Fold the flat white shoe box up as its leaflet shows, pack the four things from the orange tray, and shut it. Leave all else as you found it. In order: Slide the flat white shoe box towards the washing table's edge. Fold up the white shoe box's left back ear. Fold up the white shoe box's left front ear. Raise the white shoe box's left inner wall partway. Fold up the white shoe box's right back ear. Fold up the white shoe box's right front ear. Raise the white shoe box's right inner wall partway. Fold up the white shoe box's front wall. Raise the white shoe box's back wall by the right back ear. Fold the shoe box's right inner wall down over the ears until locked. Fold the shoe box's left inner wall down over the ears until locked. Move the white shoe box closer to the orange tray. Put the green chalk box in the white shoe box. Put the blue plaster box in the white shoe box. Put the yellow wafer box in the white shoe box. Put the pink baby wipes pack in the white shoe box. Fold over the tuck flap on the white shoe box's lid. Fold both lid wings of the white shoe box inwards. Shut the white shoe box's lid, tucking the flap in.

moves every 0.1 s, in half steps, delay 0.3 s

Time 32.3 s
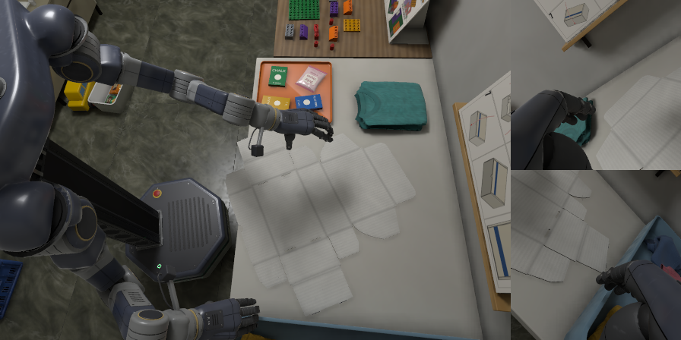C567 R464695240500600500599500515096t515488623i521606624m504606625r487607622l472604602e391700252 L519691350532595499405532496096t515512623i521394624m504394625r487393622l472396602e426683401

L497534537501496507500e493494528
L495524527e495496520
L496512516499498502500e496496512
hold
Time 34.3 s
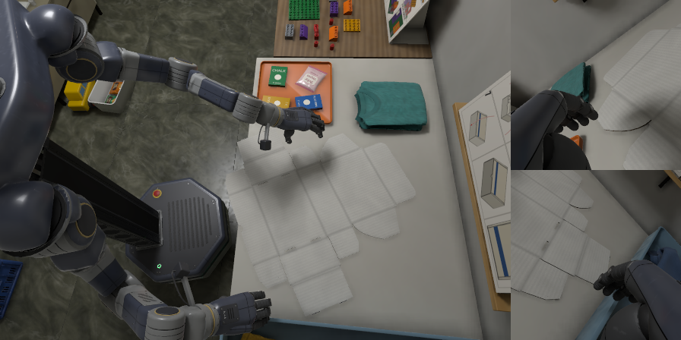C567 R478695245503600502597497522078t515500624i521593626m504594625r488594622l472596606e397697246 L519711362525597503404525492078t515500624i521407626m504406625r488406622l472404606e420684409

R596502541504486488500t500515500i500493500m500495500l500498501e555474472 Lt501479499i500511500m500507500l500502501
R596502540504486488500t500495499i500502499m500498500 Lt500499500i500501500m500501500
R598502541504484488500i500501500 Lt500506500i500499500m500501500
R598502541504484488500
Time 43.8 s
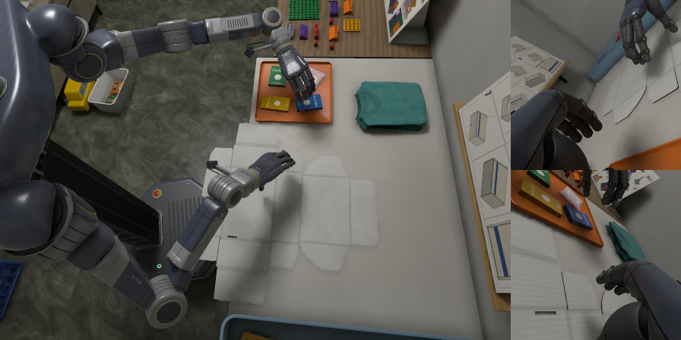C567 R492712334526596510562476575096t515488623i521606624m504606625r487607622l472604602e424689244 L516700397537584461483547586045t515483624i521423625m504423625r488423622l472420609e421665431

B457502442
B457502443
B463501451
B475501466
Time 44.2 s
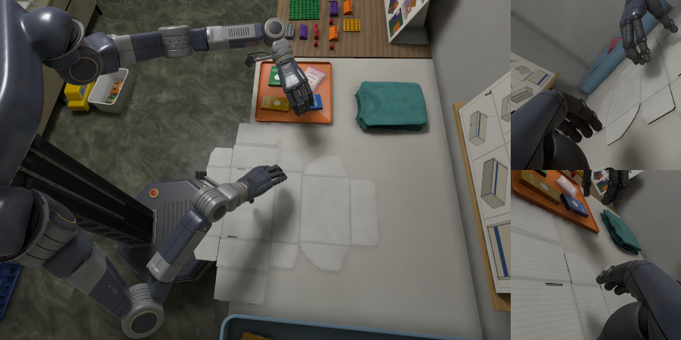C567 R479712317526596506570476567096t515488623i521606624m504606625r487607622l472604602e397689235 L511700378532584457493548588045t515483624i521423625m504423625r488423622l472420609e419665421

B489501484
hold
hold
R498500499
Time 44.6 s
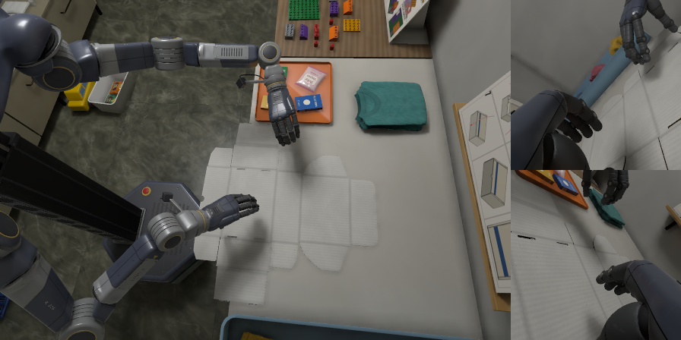C567 R463711301528596503578476557096t515488623i521606624m504606625r487607622l472604602e375689231 L501699357526584453505547588045t515483624i521423625m504423625r488423622l472420609e419665413

hold
hold
hold
hold
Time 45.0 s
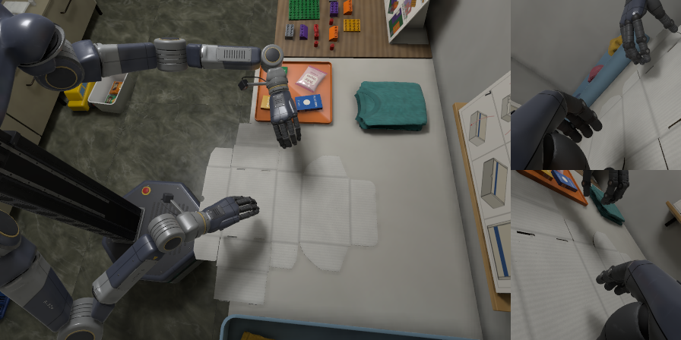C567 R464712302527596503578476557096t515488623i521606624m504606625r487607622l472604602e376689232 L503700357526584453505547588045t515483624i521423625m504423625r488423622l472420609e418665414

hold
hold
hold
hold
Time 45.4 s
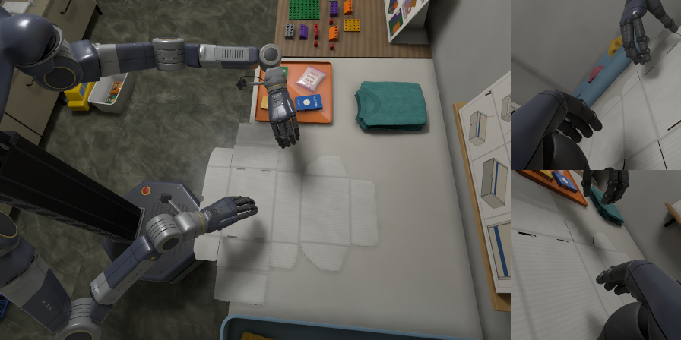C567 R463712302527596503578476557096t515488623i521606624m504606625r487607622l472604602e376689232 L502700357526584453505547588045t515483624i521423625m504423625r488423622l472420609e418665414

hold
hold
hold
hold
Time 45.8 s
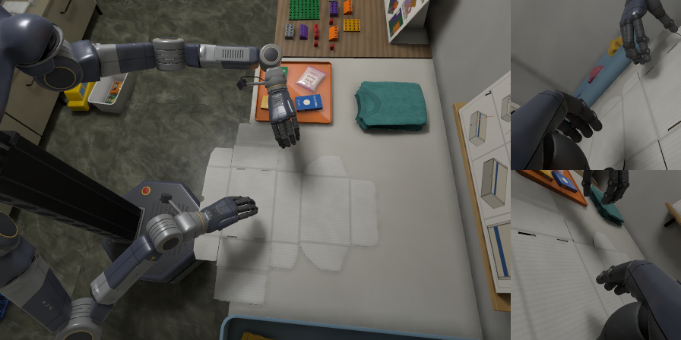C567 R463712302527596503578476557096t515488623i521606624m504606625r487607622l472604602e376689232 L502700357526584453505547588045t515483624i521423625m504423625r488423622l472420609e418665414

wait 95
R502524501501502498500
R507548504501504498500
R507548504
R506536501500502500500
R505530498
R506530496
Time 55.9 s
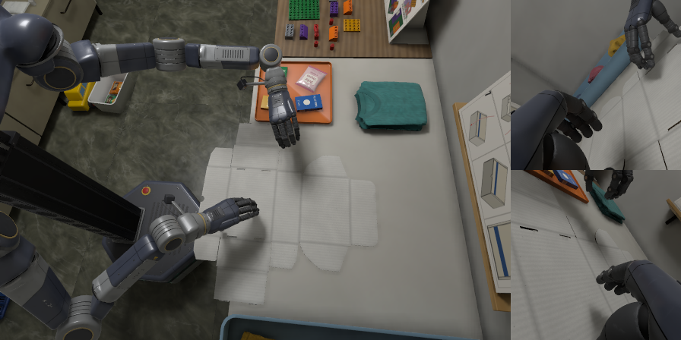C567 R465718302528596503579476556096t515488623i521606624m504606625r487607622l472604602e373692234 L502700357526584453505547588045t515483624i521423625m504423625r488423622l472420609e418665414

R504520497
Rt501504501
R504520496
Rt501505502
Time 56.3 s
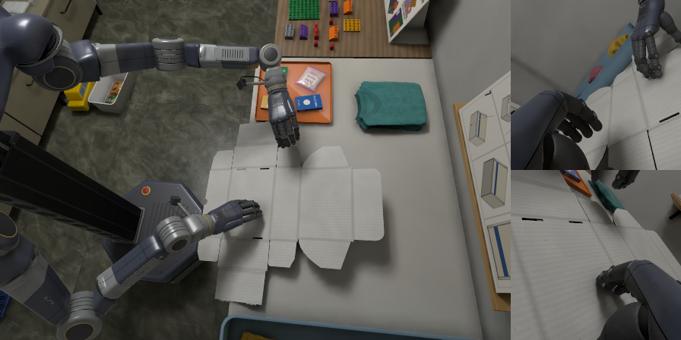C567 R466722302528596503580475555096t515485622i521606624m504606625r487607622l472604602e373692236 L502700357526584453505547588045t515483624i521423625m504423625r488423622l472420609e418665413

Rt501506502
Rt501507502m500502500
hold
Rt501505501
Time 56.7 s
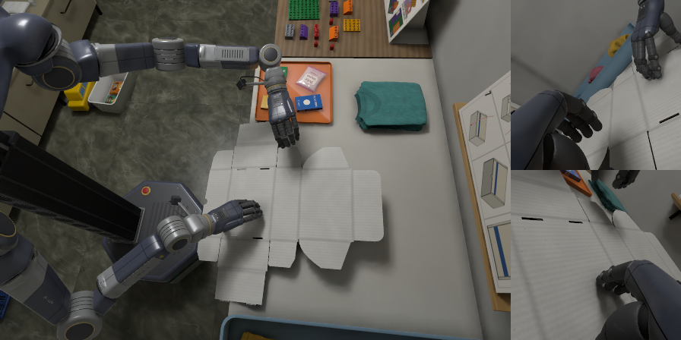C567 R466723302528596503580475555096t515485621i521606624m504606625r487607622l472604602e373692236 L502700357526584453505548588045t515483624i521423625m504423625r488423622l472420609e419665413

Rt500502501m500502501
Rt500499500
Rt500498500
hold
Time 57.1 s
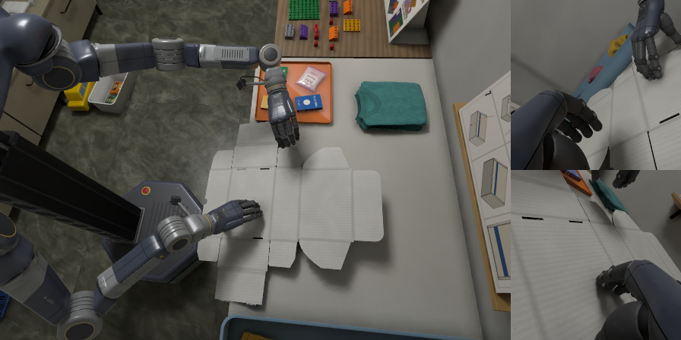C567 R466723302528596503580476555096t515486620i521606624m504606625r487607622l472604602e373692235 L502700357526584453505548588045t515483624i521423625m504423625r488423622l472420609e419665413

Rm500503500
hold
Rm500504500 L501504498
L508528497
L516556495500502500500
L519568489500504500500
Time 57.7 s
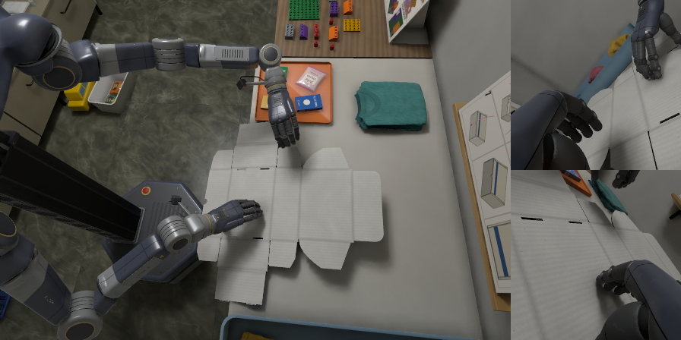C567 R466723303528596503580475555096t515484620i521606624m504606626r487607622l472604602e373692236 L502700357526584453505547588045t515483624i521423625m504423625r488423622l472420609e419665413

L518562487
L508540479
Rt499500500 L501516471
L497502470
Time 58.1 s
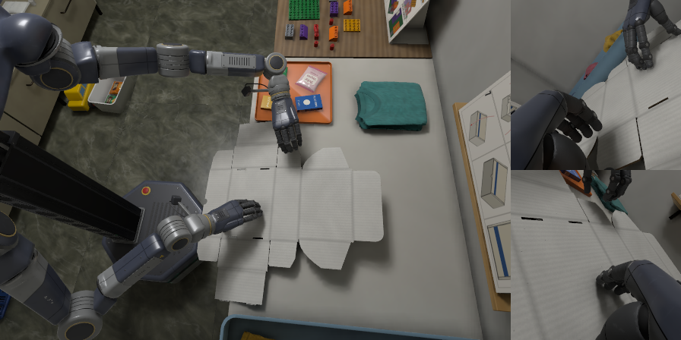C567 R466723303528596503580475555096t515484620i521606624m504607626r487607622l472604602e373692236 L505712356525584452506548588045t515483624i521423625m504423625r488423622l472420609e425664402

Rm499502499 L496496471
L491478478
L485456486e480504539
Rm500501500 L481440479t501496500
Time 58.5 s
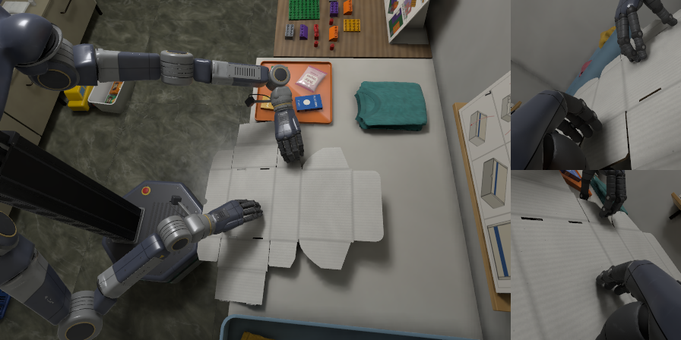C567 R466723303528596503580475555096t515484620i521606624m504607625r487607622l472604602e373692236 L506715350525584452506548588045t515484624i521423625m504423625r488423622l472420609e425666400

L480438465
Rm500501501 L479450449t501496500
L482466437t501496500
Rm500500501 L487486428
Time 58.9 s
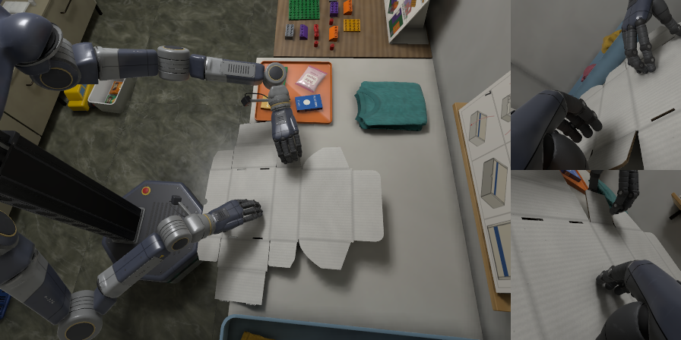C567 R466723303528596503580475555096t514484620i521606624m503607624r487607622l472604602e373692236 L503706346525584453506547588047t514485624i521423625m504423625r488423622l472420609e421667408

L493504425e510504476
Rm501500501 L498524432t502497499e515504470
L504540444
L506546461
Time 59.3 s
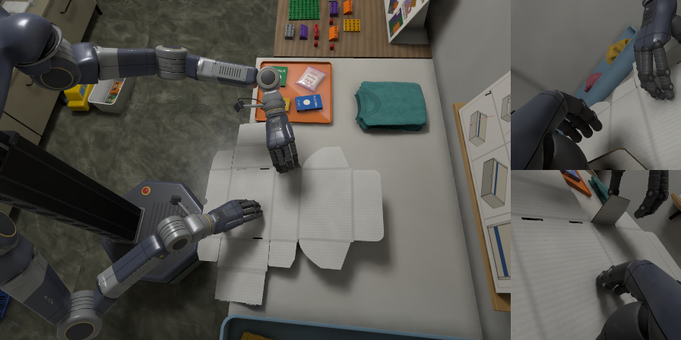C567 R466723303528596503580475555096t515484620i521606624m504607625r487607622l472604602e373692236 L499700333525584453506547588045t514484625i521423625m504423625r488423622l472420609e421668406

Rm500499501 L508542475501500498500t501499500
L505528487
L502506496
L493468510t500501501
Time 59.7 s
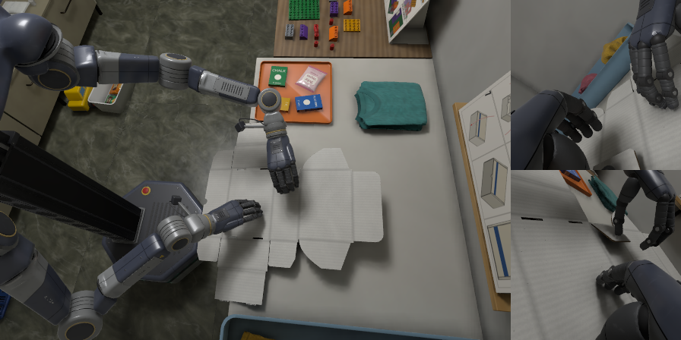C567 R466723302528596503580475555096t515484620i521606624m504607625r487607622l472604602e373692236 L500708322525584453506547588043t516481624i521423625m504423625r488423622l472420609e423670398

Rt500501501 L484428523
Rm500499500 L478412540t500502501e486480560
L474420552t500501500e483478561
L458454557497500501500e462502562
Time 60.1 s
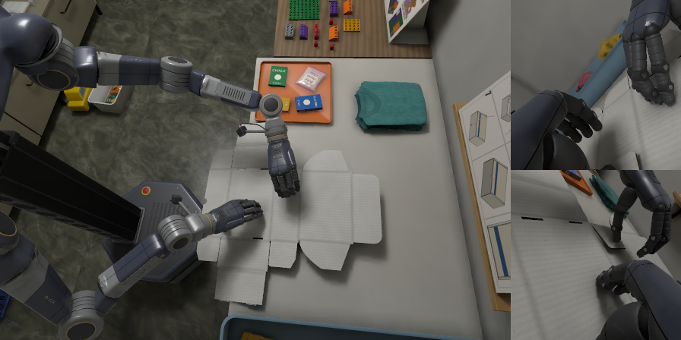C567 R466723303527596502580476555096t515484620i521606624m504607626r487607622l472604602e374692236 L500705323526584453507547588043t516481624i521423625m504423625r488423622l472420609e422669402

L438492561495498502500e435532559
L426518563493496501500t499501500e416548552
Rm500498500 L421526563493496501500e408550541
L420530561493498501500e406548531
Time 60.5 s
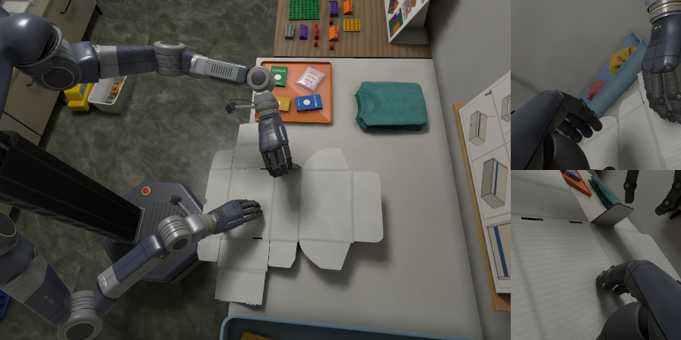C567 R466723303528596503580475555096t515484620i521606624m504607625r487607622l472604602e373692236 L492692334526584452506548588044t516483625i521423625m504423625r488423622l472420609e413670416

L421532559494498499500e404544521
L423534560494498499500e402542509
Rm500497501 L422538557495498502500e403540498
L427550548496498503500e408538487
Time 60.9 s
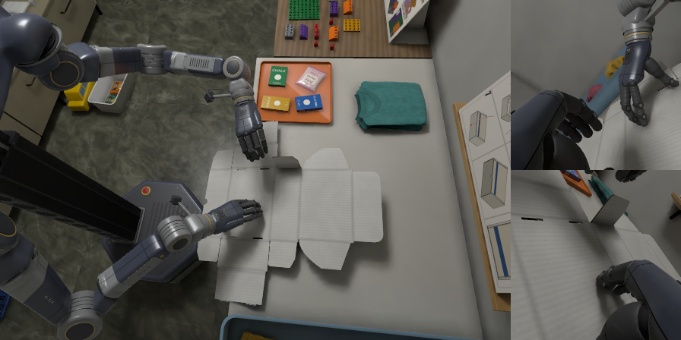C567 R466723303528596503580475555096t515483620i521606624m504607624r487607622l472604602e373692236 L475697348528581449504553585045t515483625i521423625m504423625r488423622l472420609e392681423

Rm501497502 L431564539497500501500e418536477
L439578528e430532469
L449586517e446526466
L477588506e478518473
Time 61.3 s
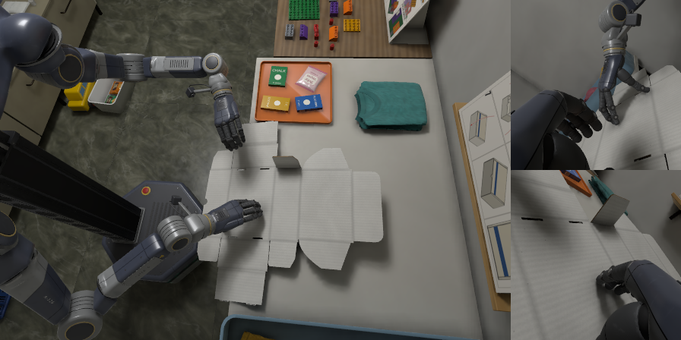C567 R466723303528596503580475555096t515483620i521606624m504607624r487607622l472604602e374692236 L459706360530579446502556583045t515483625i521423625m504423625r488423622l472420609e371689421

Rm500496501 L504580493e509510482
L510554480e515506488
L504524470e505506489
L497506465e497508487
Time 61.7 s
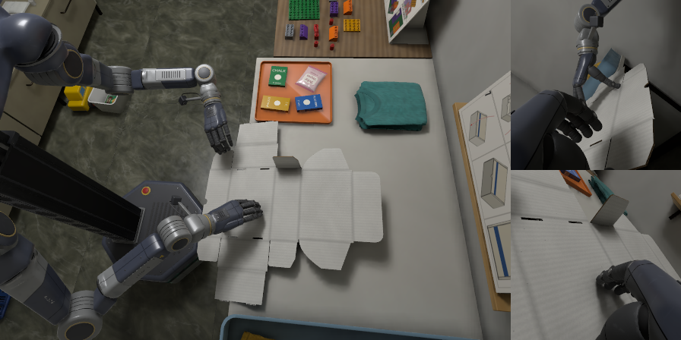C567 R466723302528596503580475555096t515484620i521606624m504607625r487607622l472604602e374692236 L451726363530578446502556582045t515483625i521423625m504423625r488423622l472420609e365694414

L497498467e495506488
L491478478e489502495
L487456487e483500503
L483444480t501497500e481500502
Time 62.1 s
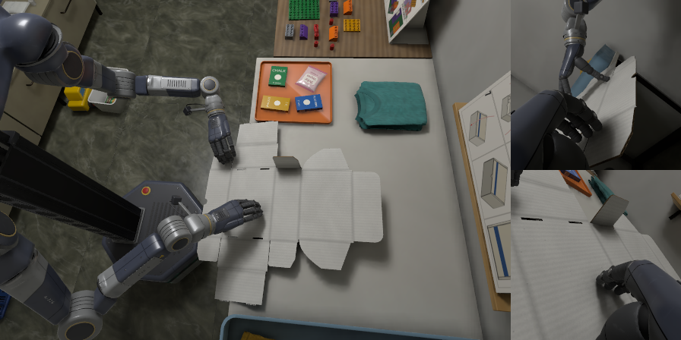C567 R466723303528596503580475555096t515483620i521606624m504607625r487607622l472604602e374692236 L451730357529579446502556583045t515483625i521423625m504423625r488423622l472420609e366695412

L482440469e483500498
L481448453t501496499e486504493
L483462440e491506487
Rm500496501 L488482431t501496499e498510481
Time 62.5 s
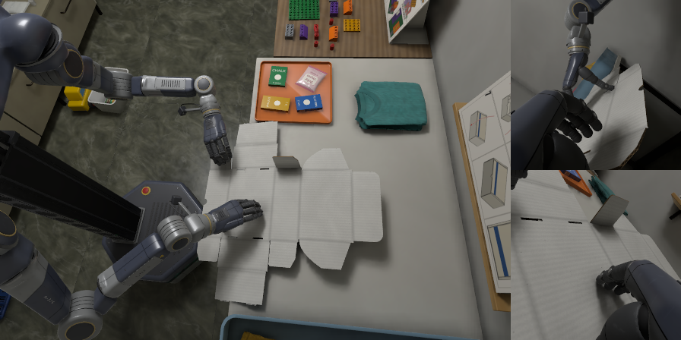C567 R466723303528596503580475555096t514483620i521606624m504607625r487607622l472604602e374692236 L448720354529579446502556583047t514486625i521423625m504423625r488423622l472420609e362695412

L492500427t501496500e503512477
L497520431e505514473
L502536438e507512472
L505542454e506510474
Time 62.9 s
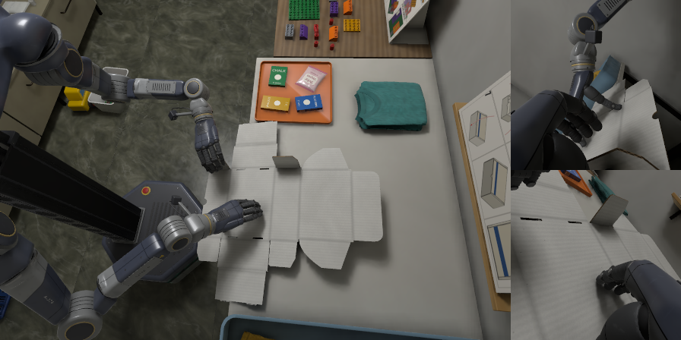C567 R466723303528596503580475555096t514483620i521606624m504607625r487607622l472604602e374692236 L445714341529579446502556583045t515484624i521423625m504423625r488423622l472420609e362697408

L508540471e505508480
Rt501501500 L505526485e504506488
Rm499496501 Lt500501500e500502496
Lt500502501
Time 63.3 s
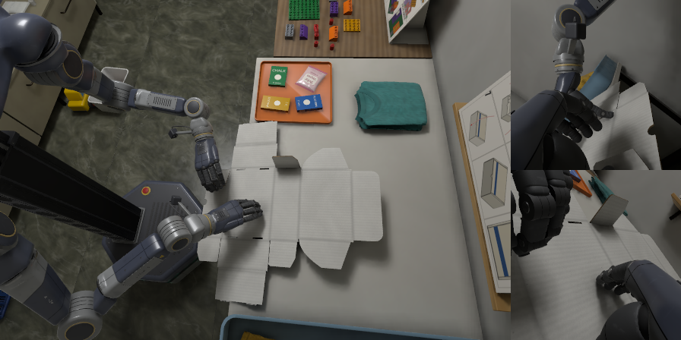C567 R466723303528596503579475555096t514483620i521606624m504607625r487607622l472604602e373692236 L446722328529579446502556583042t516480624i521423625m504423625r488423622l472420609e364699403

Lt500503501
hold
Lt500504501
L502500501
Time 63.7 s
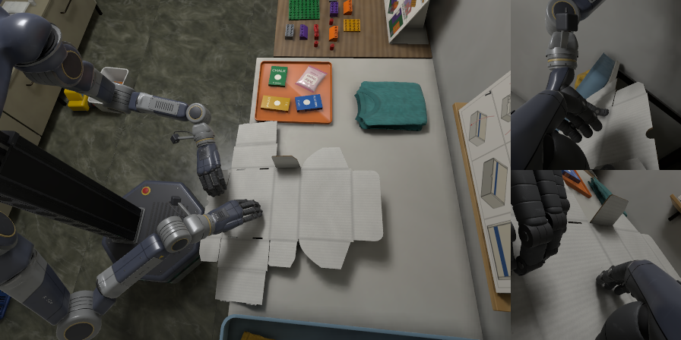C567 R466723303529596503579474555096t515483619i521606624m504607625r487607622l472604602e373692236 L446723328529579446502556583042t515480624i521423625m504423625r488423622l472420609e364699403

Rm499495501 L495468513
L487430529t500505500
L484416546
L487422556t500501499e491482540
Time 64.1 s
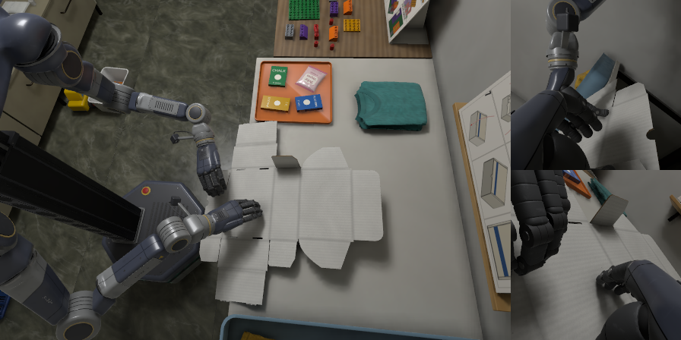C567 R466723303529596503579474555096t515483619i521606624m504607625r487607622l472604602e373692236 L446722328529579446502556583043t515481625i521423625m504423625r488423622l472420609e363699403

Rt501501501 L505448574496498500500t500499499e495482538
L523478588494496499500t500498499e498484530
Rm499495502 L535496596494494499500t500499500e504486527
L536502597496494500500e512484529
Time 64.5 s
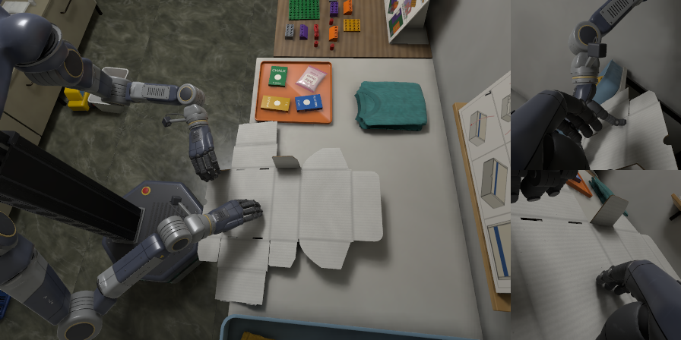C567 R466723303528596503579475556096t515483619i521606624m504606625r487607622l472604602e374692235 L443705339529579446502556583047t515485624i521423625m504423625r488423622l472420609e361696411

L536506597496494500500e516482530
L538510593496494500500e520480530
Rm500496501 L543522589496496500500e532478530
L545534583e542476528
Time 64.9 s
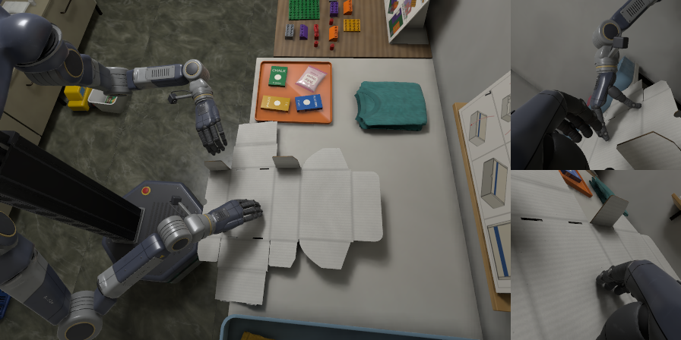C567 R466723303528596503579475556096t514483619i521606624m504606626r487607622l472604602e374692235 L452704363533576443498560580046t515484624i521423625m504423625r488423622l472420609e363692417

L547548575500498500500e551476523
L548560565e556478517
L540570540e555486506
L529574514e547496492
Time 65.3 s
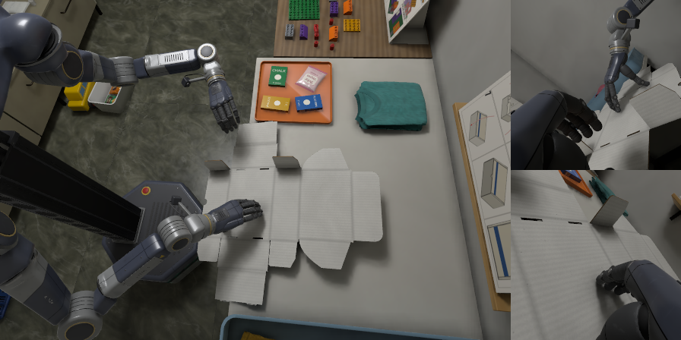C567 R466723303528596503579475556096t514483619i521606624m504606626r487607622l472604602e374692235 L460710380534574442497563578046t515484624i521423625m504423625r488423622l472420609e372687423

Rm499496500 L515554488e525504486
L503524468e502510487
L497506461
L495498462
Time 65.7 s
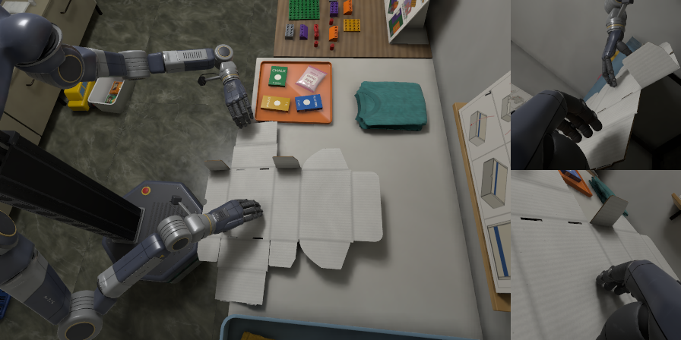C567 R466723303528596503579475555096t514483619i521606624m504606626r487607622l472604602e374692235 L468724387534574442497563578046t515484624i521423625m504423625r488423622l472420609e382685423

L488466471
Rm500496501 L478430482
L472414479t500499500e461500512
R499518493 L473414469e468498511
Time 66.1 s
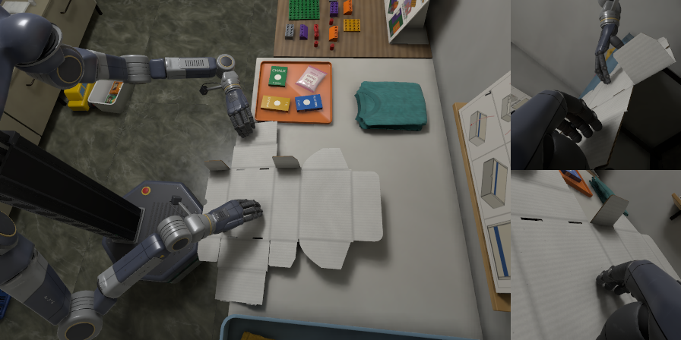C567 R466723303528596503579475556096t514483619i521606624m504606625r487607622l472604602e374692235 L467725380534574442496562578046t515484624i521423625m504423625r488423622l472420609e379688421

L473418460t500498500e475500505
L473422451e479502501
Rm499496502 L473432437e484504496
L476442427e492506494
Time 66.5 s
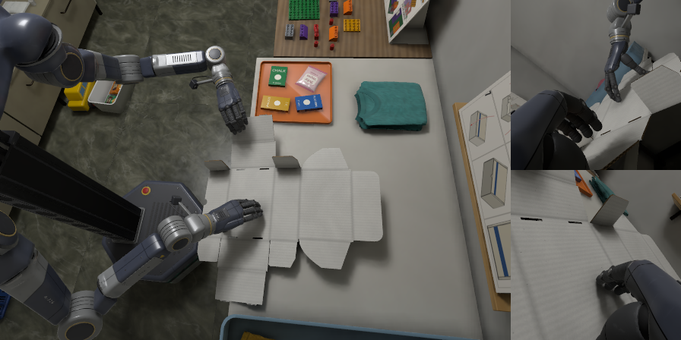C567 R466723303528596503579475555096t514483619i521606624m504606625r487607622l472604602e374692235 L462707375534575443496562578046t515484624i521423625m504423625r488423622l472420609e371688423

L477448421t501498500e496506494
L478454424e503504495
L485470450t501497500
L496488487t501497500
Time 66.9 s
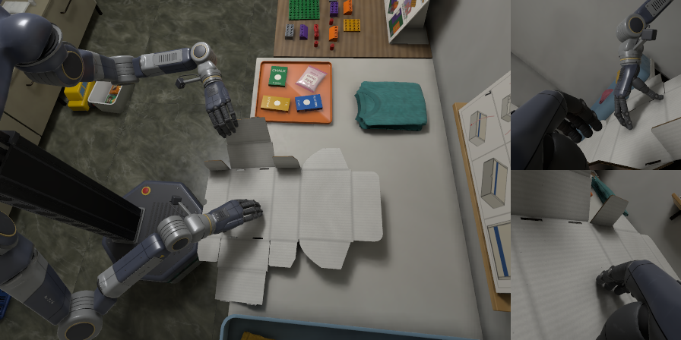C567 R466723303528596503579475556096t514483619i521606624m504606626r487607622l472604602e374692235 L456693361534575443496562579046t514484624i521423625m504423625r488423622l472420609e369689422

Rm500496501 L503490538
Rt502501501 L505484579t501498500
L498470566e495478527
L492458525t501503500i500497500m500496500r500497500l500497500
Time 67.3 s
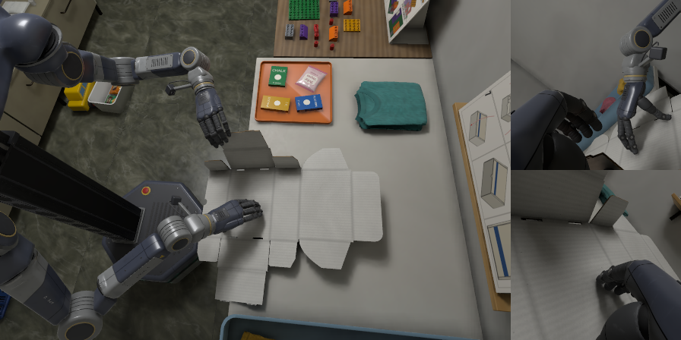C567 R466723303528596503579475556096t514483619i521606624m504606626r487607622l472604602e374692235 L454687354534575443496562578044t515483624i521423625m504423625r488423622l472420609e369688422

Rm500497500 L488458470502498501500t501513500i500488500m500488500r500488500l500489500
L490468426504496502500t500521500i500481500m500480500r500483500l500482497
L497488422509486509500t500524499i500477499m500477500r500480500l500481493e513492506
L502504438513476513500t499518499i500483499m500482500r500481500l501489495
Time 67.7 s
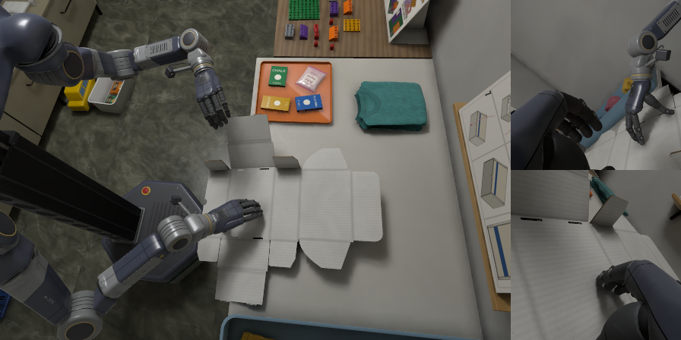C567 R466723303528596503579475555096t514483619i521606624m504606626r487607622l472604602e374692235 L453680364534574443496562578047t516483624i521422625m504421625r488421622l472418609e369685426

L510516449517470515500t499511498l500493497
Rm499496501 L514524449517468515500i500497499m500496500l499495497
L516528450517470515500
L518530451518470513500t500501500
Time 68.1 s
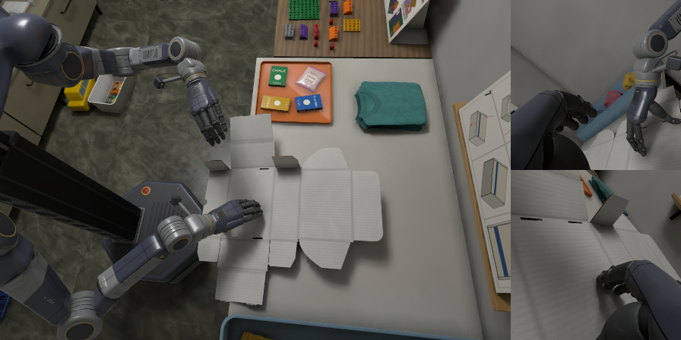C567 R466723303528596503579475555096t515483620i521606624m504607625r487607622l472604602e374692235 L453679350535581453481555581096t515509624i521395624m504396625r488396622l473400604e373682428

L518530451518470513500i500497499
Rm499496502 L519532454517468515500
L519534458517468515500
L521540463518470513500
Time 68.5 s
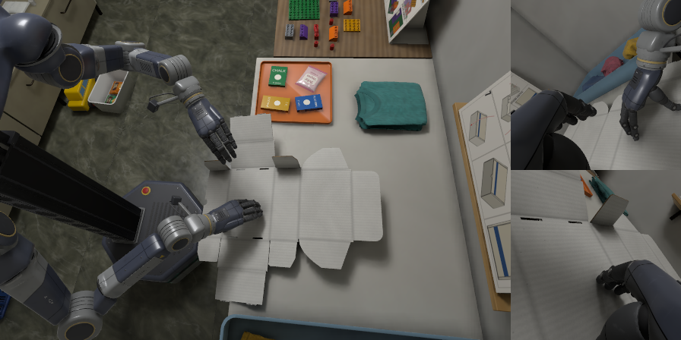C567 R466723303528596503579475556096t515483620i521606624m504607625r487607622l472604602e374692235 L457686339532591474455539580096t515513623i521398625m504394625r488393622l473399604e385680428

L525562468512478508500
L527584473505490503500
Rt501501501 L527600482
L527604491e476522486
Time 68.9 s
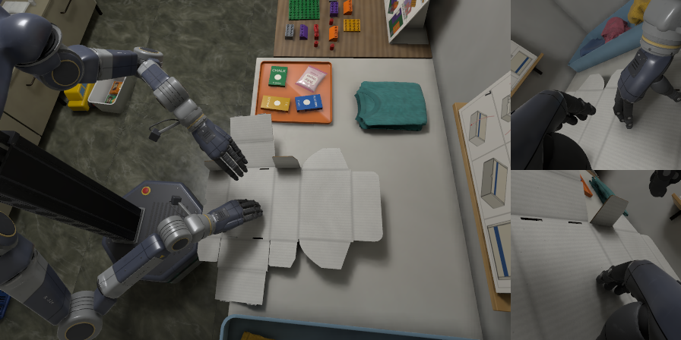C567 R466723303528596503579475556096t515483620i521606624m504606626r487607622l472604602e374692235 L461694332527596490437525573096t515512623i521395625m504394625r488393622l473399604e396683417

L521584497
L515560501
Rm499496500 L512544499
L508536497
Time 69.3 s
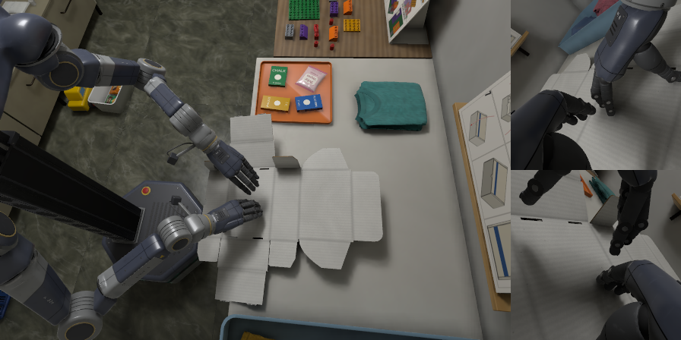C567 R466723303528596503579475556096t515483620i521606624m504606626r487607622l472604602e374692235 L467715329526596492435524572096t515512623i521395625m504394625r488393622l473399604e392688413

L505522498
L504522502
Lt502496501
Lt502495502
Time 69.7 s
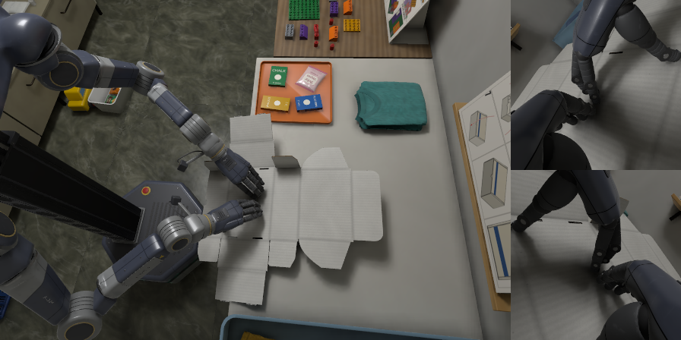C567 R466723303529596503579475556096t515483620i521606624m504607625r487607622l472604602e373692236 L469722328527596492435524572096t514515622i521395625m504394625r488393622l473399604e391689412

R503516495m500494502 Lt503495502
R496496494 L505522503
R491470496t501507502i500494501m500492501r500497500l500498501 L505524503t503494502
R485440499t500516503i500484501m500488499r500488500l500492504e508488484 Lt503493503m500500501
R484422496501498498500t500518503i500485501m500490499l500492504 Lt503492503m500499501
